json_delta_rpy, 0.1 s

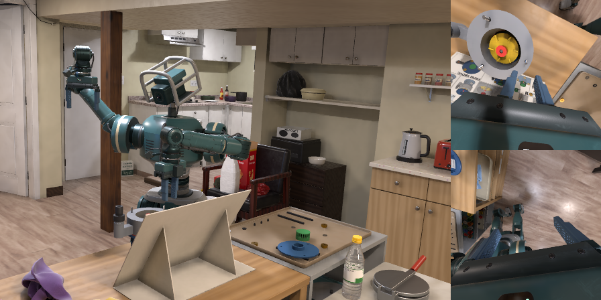R 297 -292 467, 0 0 -100, 0 -100 0, 110. L 554 171 209, 1 0 -100, -91 41 -1, 35. Base. Camera 1984 637 652, -97 -19 -18, -20 98 5

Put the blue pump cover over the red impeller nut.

{"left": {"position": {"x": -16.5, "y": 17.9, "z": -4.2}, "rotation": {"roll": -0.1, "pitch": 0.0, "yaw": 1.4}}}
